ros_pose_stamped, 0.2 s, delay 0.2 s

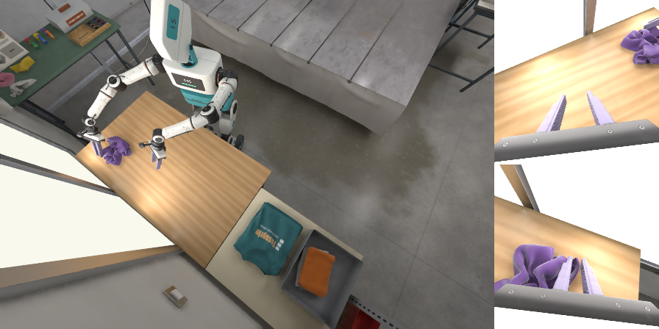R 689 -569 33, 59 -2 -81, -4 -100 0, 22. L 651 -73 136, 43 -31 -85, -58 -82 0, 52. Base. Camera 857 644 1241, -32 -13 -94, -31 95 -3
right_pose: {position: {x: 0.6892, y: -0.5694, z: 0.0329}, orientation: {x: 0.951, y: -0.021, z: 0.310, w: 0.004}}
right_gripper: {position: 0.0215}
left_pose: {position: {x: 0.6512, y: -0.0732, z: 0.1360}, orientation: {x: 0.916, y: -0.290, z: 0.263, w: 0.084}}
left_gripper: {position: 0.0522}
base: {forward: 0.0000, left: 0.0000, turn_left: 0.000}

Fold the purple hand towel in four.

right_pose: {position: {x: 0.6892, y: -0.5693, z: 0.0324}, orientation: {x: 0.951, y: -0.020, z: 0.310, w: 0.008}}
right_gripper: {position: 0.0134}
left_pose: {position: {x: 0.6514, y: -0.0729, z: 0.1363}, orientation: {x: 0.916, y: -0.290, z: 0.263, w: 0.084}}
base: {forward: 0.0000, left: 0.0000, turn_left: 0.001}
